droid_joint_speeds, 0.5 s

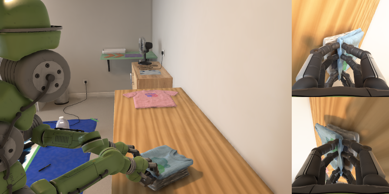R joints -21 -44 36 97 159 44 4, 453 -79 72, 75 19 -63, -63 -9 -77, 2, tips 19 -8 146, 18 10 144, -18 8 145, -18 -10 146. L joints -47 -28 18 103 117 75 42, 435 37 72, 77 5 -63, 62 10 77, 0, tips 17 9 145, 18 -8 144, -18 -9 146, -18 7 147. Torso joints 782. Base. Camera 54 -752 688, 45 83 -34, 88 -48 -1

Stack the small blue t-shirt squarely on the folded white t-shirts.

[-0.02, 0.00, -0.05, -0.02, -0.03, -0.11, 0.10, 1.00, 0.000, 0.000, 0.000, 0.000, 0.000, 0.000, 0.000, 0.000, 0.000, 0.000, 0.000, 0.000, -0.04, 0.00, -0.05, -0.04, -0.06, -0.08, 0.14, 1.00, 0.000, 0.000, 0.000, 0.000, 0.000, 0.000, 0.000, 0.000, 0.000, 0.000, 0.000, 0.000, 0.000, 0.000, 0.000, 0.000]
